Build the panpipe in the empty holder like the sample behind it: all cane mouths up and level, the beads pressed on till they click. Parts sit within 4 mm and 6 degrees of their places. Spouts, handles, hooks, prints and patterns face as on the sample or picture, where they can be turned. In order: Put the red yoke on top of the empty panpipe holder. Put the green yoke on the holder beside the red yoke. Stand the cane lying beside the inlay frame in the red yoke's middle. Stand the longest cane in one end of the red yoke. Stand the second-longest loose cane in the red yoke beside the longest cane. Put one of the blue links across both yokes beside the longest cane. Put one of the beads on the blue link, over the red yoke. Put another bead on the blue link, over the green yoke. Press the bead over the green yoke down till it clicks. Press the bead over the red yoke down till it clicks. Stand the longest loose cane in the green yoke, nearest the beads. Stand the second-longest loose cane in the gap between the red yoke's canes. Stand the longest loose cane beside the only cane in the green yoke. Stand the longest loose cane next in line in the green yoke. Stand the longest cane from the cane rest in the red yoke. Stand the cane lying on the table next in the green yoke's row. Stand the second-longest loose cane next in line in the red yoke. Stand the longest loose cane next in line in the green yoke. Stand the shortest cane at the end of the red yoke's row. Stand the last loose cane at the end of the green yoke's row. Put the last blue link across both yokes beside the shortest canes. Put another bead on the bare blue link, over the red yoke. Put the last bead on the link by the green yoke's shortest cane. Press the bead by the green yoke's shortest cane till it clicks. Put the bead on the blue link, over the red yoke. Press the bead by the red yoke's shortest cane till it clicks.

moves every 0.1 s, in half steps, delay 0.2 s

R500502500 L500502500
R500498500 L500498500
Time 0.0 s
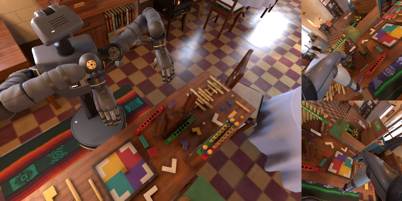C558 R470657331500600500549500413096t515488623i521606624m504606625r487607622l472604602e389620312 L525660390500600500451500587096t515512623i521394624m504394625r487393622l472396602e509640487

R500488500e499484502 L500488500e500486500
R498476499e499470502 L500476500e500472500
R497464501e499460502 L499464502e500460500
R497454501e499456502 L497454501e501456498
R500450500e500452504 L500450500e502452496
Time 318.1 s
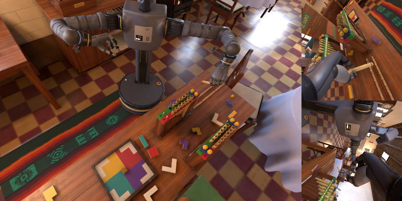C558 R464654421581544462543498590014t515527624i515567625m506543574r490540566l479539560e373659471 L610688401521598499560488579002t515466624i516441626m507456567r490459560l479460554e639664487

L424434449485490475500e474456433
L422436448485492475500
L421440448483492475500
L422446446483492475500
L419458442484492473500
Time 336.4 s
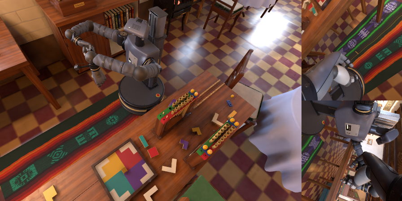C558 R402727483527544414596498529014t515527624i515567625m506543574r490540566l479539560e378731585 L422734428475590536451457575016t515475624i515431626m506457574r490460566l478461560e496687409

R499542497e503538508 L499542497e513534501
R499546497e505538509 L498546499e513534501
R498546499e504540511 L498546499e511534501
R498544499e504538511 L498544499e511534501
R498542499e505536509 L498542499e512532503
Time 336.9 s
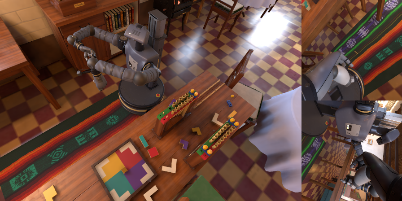C558 R402739483527544414596498529014t515527624i515567625m506543574r490540566l479539560e378743585 L422746428475590536451457575016t515475624i515431626m506457574r490460566l478461560e496698409

R498544499e503538508 L498544499e512534503
R498544499e503540508 L498544499e510536502
R498546499e503540508 L499546497e511536501
R499544497e503538508 L499544497e511534501
R499544497e503538508 L498544499e511534501
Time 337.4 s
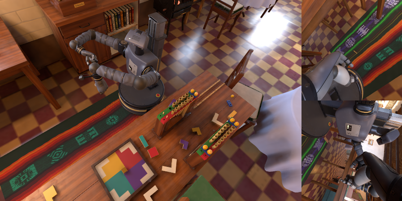C558 R402751483527544414596498529014t515527624i515567625m506543574r490540566l479539560e378754585 L422758428475590536451457575016t515475624i515431626m506457574r490460566l478461560e496709409

R498542499e503536508 L498542499e510534502
R498544499e503538508 L498544499e510534502
R498544499e503538508 L498544499e510534502
R498544499e503538508 L498544499e510534502
R498544499e503538508 L498544499e510534502
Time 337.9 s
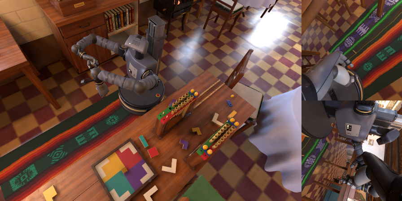C558 R402762483527544414596498529014t515527624i515567625m506543574r490540566l479539560e378765585 L422769428475590536451457575016t515475624i515431626m506457574r490460566l478461560e497721409

R498544499e503538508 L498544499e510534502
R498544499e503538508 L498544499e510536502
R499546497e503540508 L499546497e510538502
R499544497e502540505 L499544497e510536502
R498536499e502536505 L498538499e509532504
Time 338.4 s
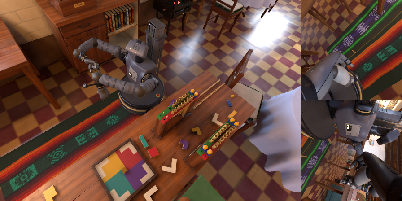C558 R402773483527544414596498529014t515527624i515567625m506543574r490540566l479539560e378776586 L422780428475590536451457575016t515475624i515431626m506457574r490460566l478461560e497732409

R498526499e502530505 L498528499e509526504
R500518500e502516505 L498518499e509514504
hold
hold
hold
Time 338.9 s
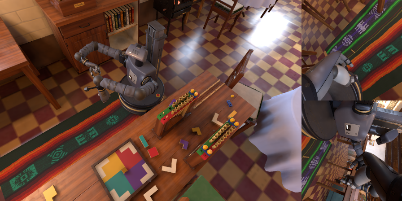C558 R402781483527544414596498529014t515527624i515567625m506543574r490540566l479539560e378785585 L422788428475590536451457575016t515475624i515431626m506457574r490460566l478461560e497741410

hold
hold
L498508499501504498500
L496516498504510497500t500499500i500501500
L495526496507518494500
L494532493508526493500
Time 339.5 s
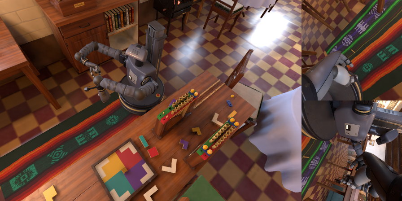C558 R402781483527544414596498529014t515527624i515567625m506543574r490540566l479539560e378785585 L422788428476590536451457576016t515475624i515431626m506457574r490460566l478461560e497741410

L494538493509532491500
L494540493511536490500
L495540491511536490500
L496540489511536492500
L498540490512536492500
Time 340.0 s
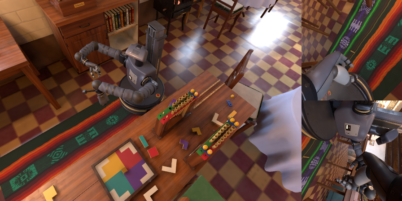C558 R402781483527544414596498529014t515527624i515567625m506543574r490540566l479539560e378785585 L421796427493588547468454582015t515475624i515432626m506457574r490460566l478461560e493747406

L500540491513536491500
L501540489513536491500e497516492
L501540489512536492500
L502540490512536492500
L503540488514536493500
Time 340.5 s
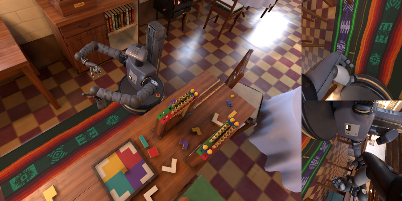C558 R402781483527544414596498529014t515527624i515567625m506543574r490540566l479539560e378785585 L422805425517582555492446584015t515475624i515432626m506457574r490460566l478461560e490755403

L505540489514536493500
L505540489513536495500
L506540487513536495500
L506540487515534496500
L506542487515534496500
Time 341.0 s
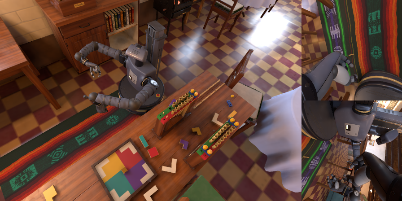C558 R402781483527544414596498529014t515527624i515567625m506543574r490540566l479539560e378785585 L425815422541573554515436575015t515475624i515432626m506457574r490460566l478461560e487763400

L509542486515536496500
L509542486515536496500e501516494
L509540486515536496500
L510542487515536496500
L511542485515536496500
